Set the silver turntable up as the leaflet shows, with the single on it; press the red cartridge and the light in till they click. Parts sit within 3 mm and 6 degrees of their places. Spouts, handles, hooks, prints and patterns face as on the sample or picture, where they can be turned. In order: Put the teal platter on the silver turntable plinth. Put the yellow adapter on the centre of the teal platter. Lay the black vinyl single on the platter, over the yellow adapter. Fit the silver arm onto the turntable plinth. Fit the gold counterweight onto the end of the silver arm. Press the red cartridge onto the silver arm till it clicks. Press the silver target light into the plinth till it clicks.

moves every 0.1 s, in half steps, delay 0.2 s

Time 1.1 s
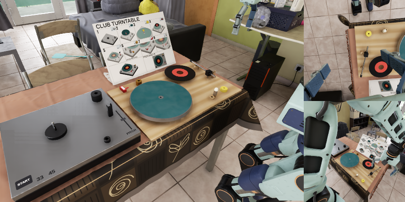C539 R605576476500600499431500427138e617462401

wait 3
R500498500e501506496
Re505512493
Re505514493
Re505516493
Re505518491
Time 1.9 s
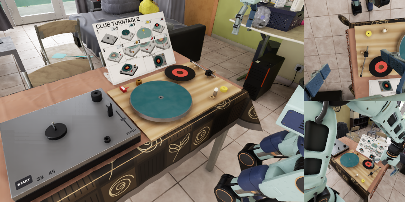C539 R605576476500600499431500427138e618463401

Re506522489
Re506524489
Re506526489
Re507530487
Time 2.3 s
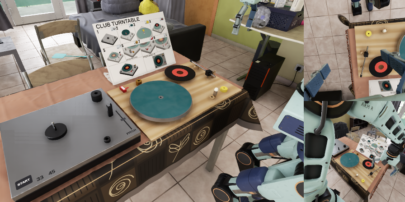C539 R605576476500600499431500427138e619467399

Re507534487
Re507534487
Re507536487
Re506538489
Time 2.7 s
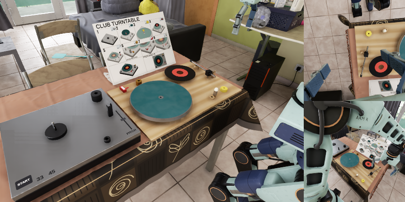C539 R605576476500600499432500427138e620474396

Re506538489
Re507538492
Re505538491
Re505538493
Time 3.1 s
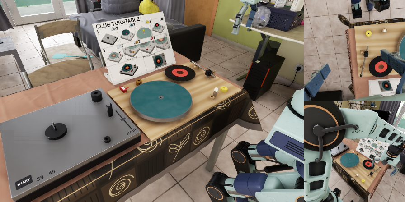C539 R605576476500600499432500427138e622482394

Re505538493
Re504538495
Re502538494
Re501538496
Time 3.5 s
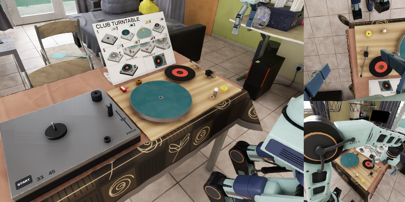C539 R605576476500600499432500427138e623490392

Re503540497
Re503540497
Re501540498
Re500540500
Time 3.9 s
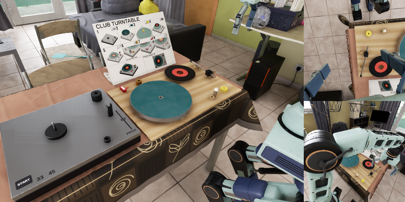C539 R605576476500600499431500427138e624499391

R501502498e500542500
Re500540500
Re499534502
Re499528504
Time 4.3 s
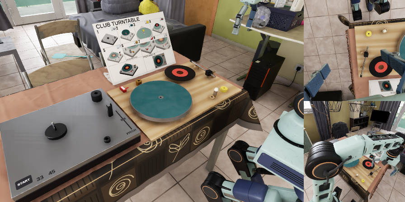C539 R605576476500600499432500427138e624510391

Re499522504
Re499520504
R500502500
Re499512502
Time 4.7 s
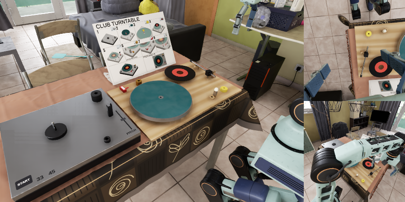C539 R605576476500600499432500427138e624514391

hold
hold
hold
hold
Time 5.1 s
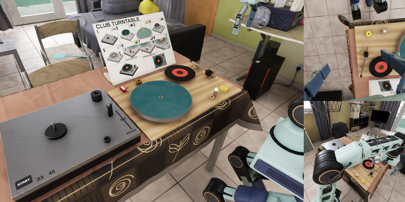C539 R605576476500600499432500427138e624517391

R476506496504496501460
R450512493507492505460
R422516487509488505460
R404520483513486507460
R395522477515484505460
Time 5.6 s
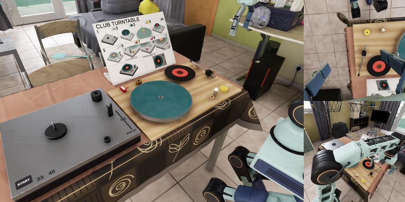C539 R600577475499600502434501425132e624516390

R399522474515484505460
R396522471516482508460
R397522467516482508460
R401524467517482506462
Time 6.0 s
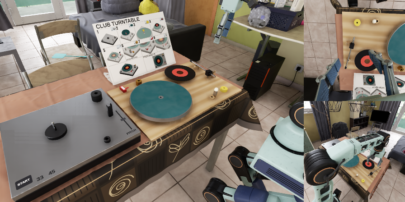C539 R578582471495599511443506418078e623515385

R400524464517482506500
R402524459517482506500
R404524455517482506500
R405524451517482506500
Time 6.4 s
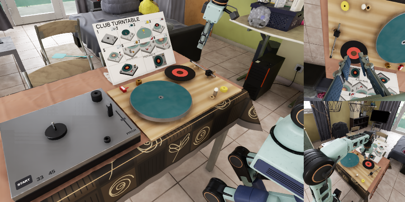C539 R556587463488597523454515413025e623515381

R406524447518482504500
R410526442520482503500
R413526439520482503500
R417526434520482503500
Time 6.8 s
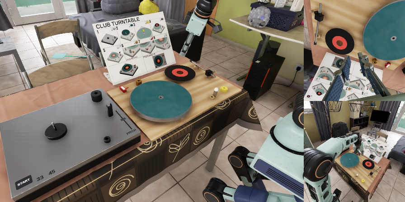C539 R533593451481592535467527410025e619515379

R423526430520482503500
R428526421520482503500
R436526418523482502500
R444530412523482500500
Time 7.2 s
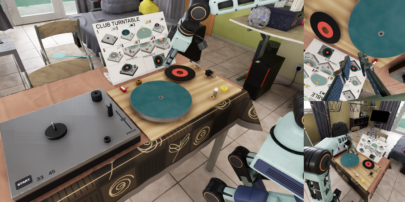C539 R517598438475586544477539411025e615516378

R454528409523484500500
R464528404523484500500
R474530399526482499500
R493532400527482497500
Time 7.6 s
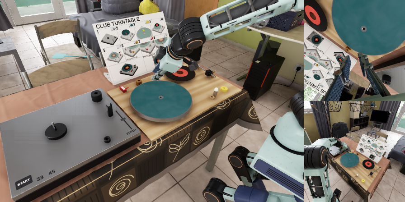C539 R505604420468577555488554417025e609517374

R512532400527484495500
R536532407529484496500
R554532415529486496500
R569530425527488495500
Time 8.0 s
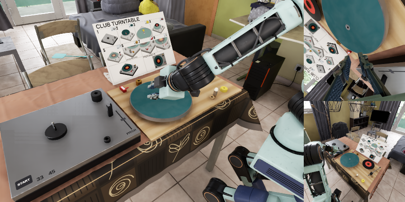C539 R503611397462566565499570429025e603519367

R577530434525488494500
R585528441525488494500
R587530446525490494500
R592532456526492492500
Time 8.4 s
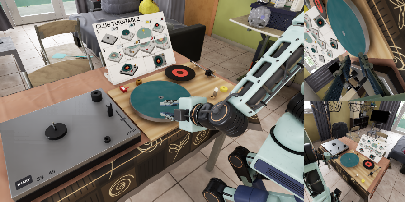C539 R517617380456552573509584446025e603519360

R589534472526494492500e483518452
R559538502519496494500
R523544530513500494500
R498542542506502496500
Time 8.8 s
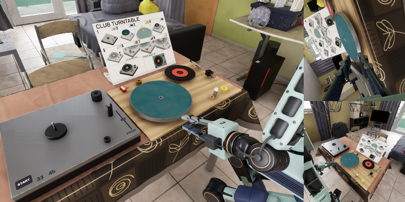C539 R536624371451538578516592465025e601522351

R485530535
R490516522
hold
R499500502
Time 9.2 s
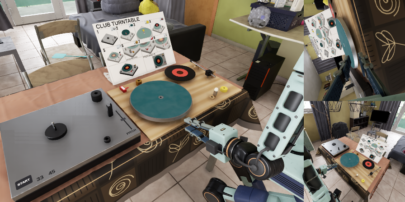C539 R538632377451534580518594471025e593526348

hold
R499500504
R497508520
R493514538
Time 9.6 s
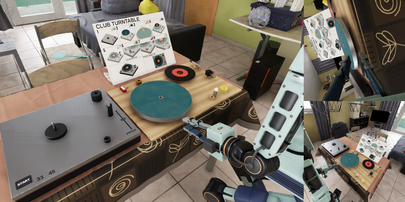C539 R537633379451535580518594470025e593527348

R489516547
R489514543
R487510536
R489504526
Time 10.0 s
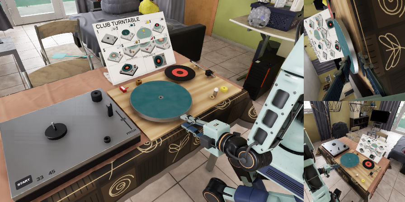C539 R535635387451534580518594470025e589528351

R488502521
R489500517
hold
R499500502
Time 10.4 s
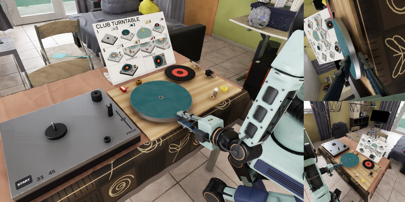C539 R533636392451535580518594470025e588528352

hold
R500500500502500501475
hold
R500500500500500500500
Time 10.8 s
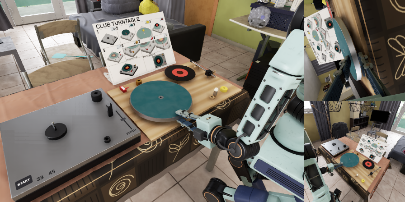C539 R532636393451535580518594470025e588528353

hold
hold
hold
hold
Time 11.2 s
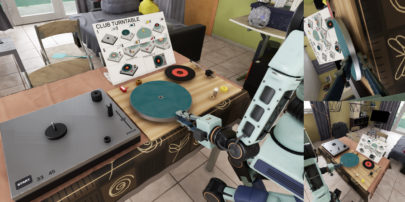C539 R532636393451534580518594471020e588528353

hold
R511500483507500505500
R521502465514500509500
R525504454517500511500
R527502454519500511500
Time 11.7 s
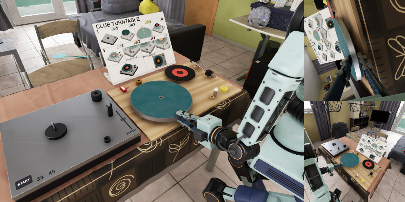C539 R533637392451532581517595473019e587529351

R530502453521500514500
R528504453521500514500
R526510456519500513500
R522516461519500513500
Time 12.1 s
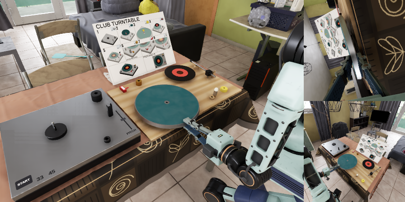C539 R540637381449514585507599488017e578542334

R520522467519498513500
R517528470519498513500
R517530470519498513500e498584427
R517530470517500512500e517578423
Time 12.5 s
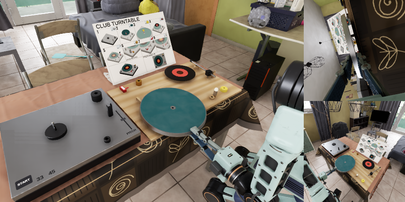C539 R544641373449499586499600501016e574554324

R519524471514498509500e531562430
R517516470511498506500e537544443
R516512472507498505500e542530449
R515510476505500504500e539522457
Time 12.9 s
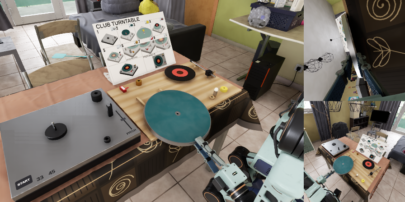C539 R548647367449484585491599513016e577570309

R509506486e524516475
hold
hold
hold
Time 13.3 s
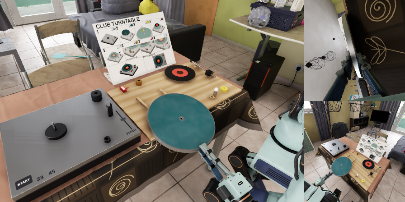C539 R552650362449481584489598516016e584575300

R498498499502500501512
R499496497
R499496497504498501500
R499498502
R493496514
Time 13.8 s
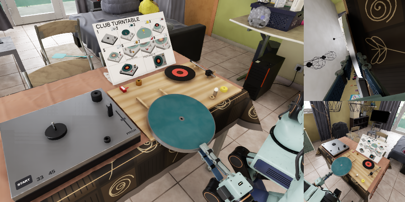C539 R551649361450481584489598516023e584574300

R484494526
R476492538
R473490546
R470488547
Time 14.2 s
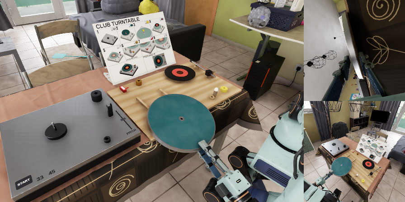C539 R549648365449479583488598517028e582574302

R472488547
R475490540
R480492531
R487494525
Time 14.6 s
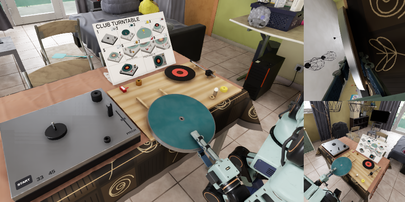C539 R543645375449479583488598517028e578572306

R489496519500500500472
R494500511
R499506502
hold
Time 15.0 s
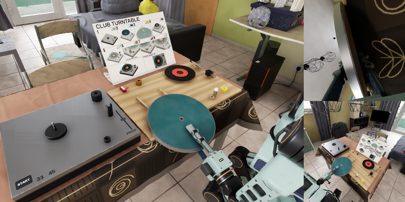C539 R540644380449479583488598517027e577572308

hold
hold
hold
hold
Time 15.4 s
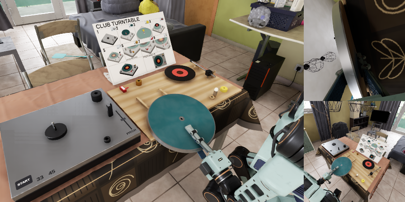C539 R540645380449478583488598518016e576573308

R501492498
R500482500
R500470500
R500466500
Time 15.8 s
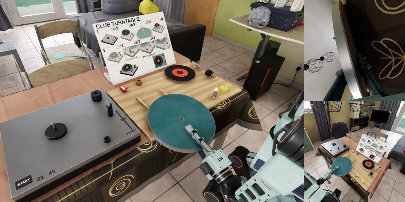C539 R540644380449480584489598516016e576572308

R500466500
R502464501
R500462500
R500460500
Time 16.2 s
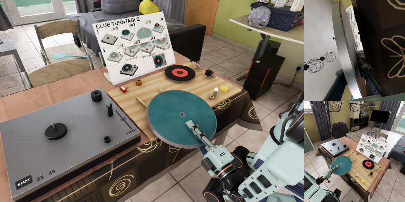C539 R540637380449481584489598516016e579564310

R500462500
R500468500
R500480500
hold
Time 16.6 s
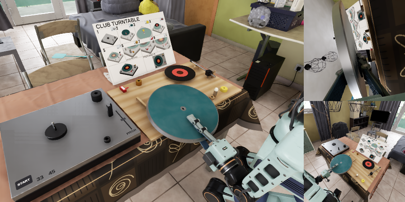C539 R540629380449481584489598516016e583555314

hold
hold
R500482500500500500500
R500464500497500497500
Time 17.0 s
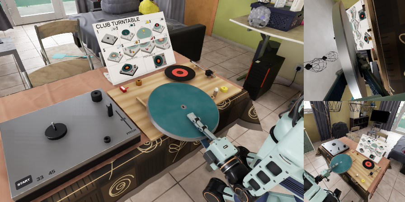C539 R540628380449480584489598516016e583554314

R502448501493500495500
R501438503491500495500
R496434499490500492500
R489434496492500493500
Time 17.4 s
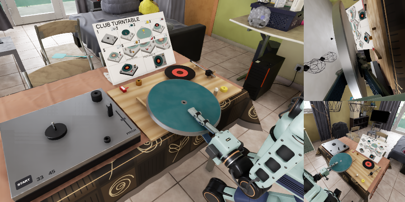C539 R540620380448487584492599511016e588545320

R469444487493498495500
R449458477494498498500
R432478469498496499500
R420492467502494501500
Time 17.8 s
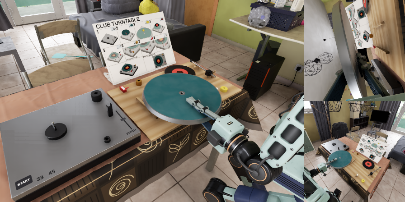C539 R535607379447498585499600502016e600528335

R415500465504492501500
R414500467502492501500
R418498468502492501500
R414500467502492501500
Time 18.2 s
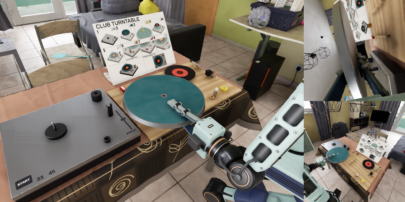C539 R518606371445499583500600501016e596530335

R414500467502492501500
R415500465501490503500
R417498466503490503500
R417500466503492503500
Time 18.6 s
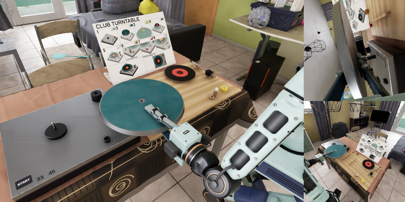C539 R499606364441500581500600500016e589535332

R417498466502492501500
R415498465502492501500
R417498466503492503500
R415500465503492503500
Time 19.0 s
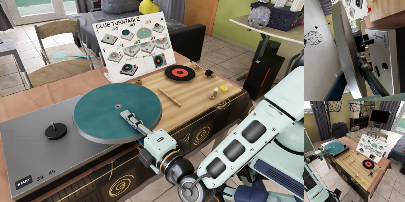C539 R481607357437500577500600501016e582542329

R417500466501492503500
R415498465501492503500
R415498465503492503500
R417498466503490503500
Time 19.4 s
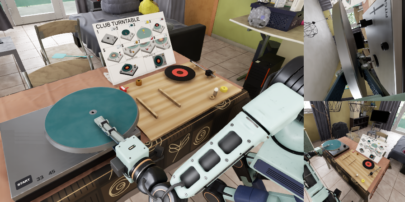C539 R462607350434500575500600500016e574552327

R423498466503490503500
R434498472
R449498477503494503500
R466498483
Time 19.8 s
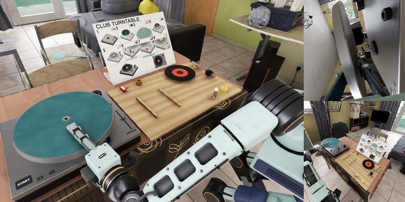C539 R445607343430499572500600501016e566565326

R484496492
R494496498
hold
hold
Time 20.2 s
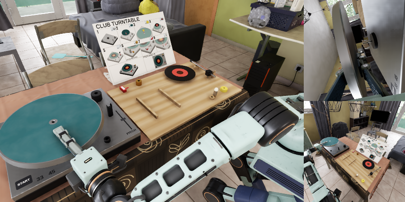C539 R439607340429498570499600501016e562573326

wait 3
R501496498
hold
hold
R502496501
hold
R495496507
R488500517
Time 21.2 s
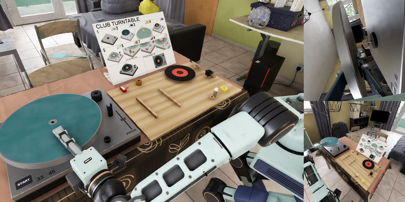C539 R439607340429498570499600501016e562572326

R481504529
R474506537
R473506541
R474508537
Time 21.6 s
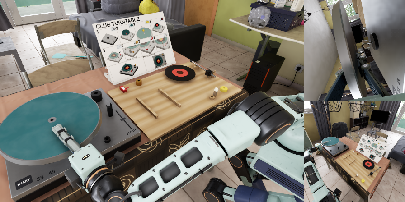C539 R436608344429498570499600501016e559575328

R482508526501498503500
R489508517
R495510509
R497512503
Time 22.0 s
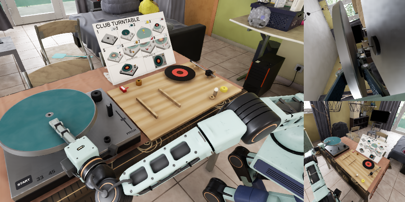C539 R431610351428498570499600501016e557577331

R499510502
R502502501
hold
hold
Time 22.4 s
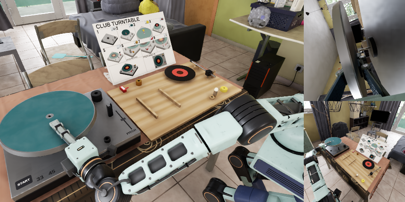C539 R430613352428498569499600501016e556579331

hold
R501504498
R499510497502502501500
R498512499
R500508500
